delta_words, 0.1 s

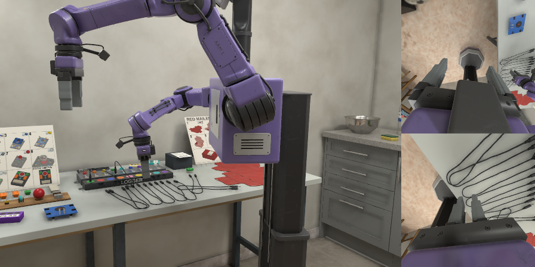R -212 383 1348, 10 99 2, -24 0 97, 19. L -344 75 938, 0 100 0, -9 0 100, 94. Base. Camera 503, 0 16 99, 100 -1 0

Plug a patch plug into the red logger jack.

R right 17 down 22 near 31 tipnear 2 ccw 21 tipleft 3 L right 0 B500500500
